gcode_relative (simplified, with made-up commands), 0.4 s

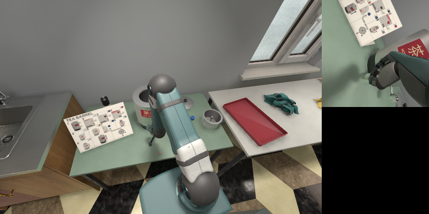R 502 48 133, 9 -22 -97, 92 39 0, 7, tips 16 34 121, 17 70 124, 7 43 72. Base. Camera 15 151 989, 63 -21 -75, -32 -95 0

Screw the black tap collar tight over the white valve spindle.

G91 G1 X7.1 Y-27.5 Z0.2 A0.0 B0.1 C-3.6 S33.1
M100 (thumb) -3.0 -29.9 6.2
M100 (index) -3.3 26.4 7.1
M100 (middle) 0.0 0.1 2.7
M100 (base) -0.1 0.0 0.0
